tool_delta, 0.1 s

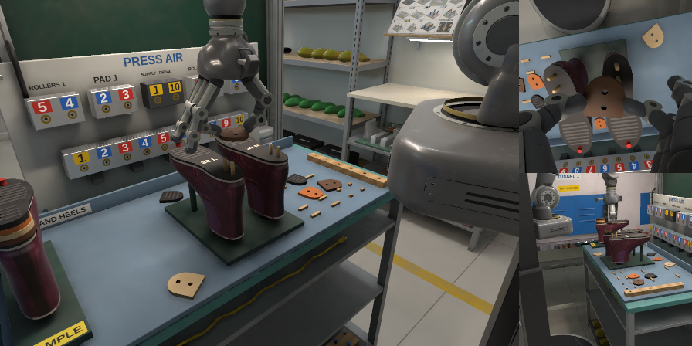R -58 205 640, 0 100 0, -89 0 -46, 48, tips 0 -38 162, 30 95 176, 0 34 161, -30 106 172. Base. Camera 479, -1 42 91, 100 2 0

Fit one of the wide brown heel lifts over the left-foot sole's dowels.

R518519513500500481485t500516493i500501500m500475488r500502498
